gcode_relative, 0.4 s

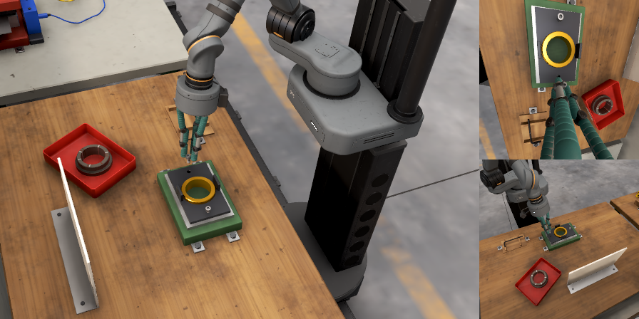R 473 53 110, 14 14 -98, 69 70 20, 16. Base. Camera 820 1041 1209, -30 -61 -73, -92 38 6

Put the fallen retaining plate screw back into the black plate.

G91 G1 X0.1 Y3.1 Z-15.9 A0.3 B-0.1 C-0.4 S12.8
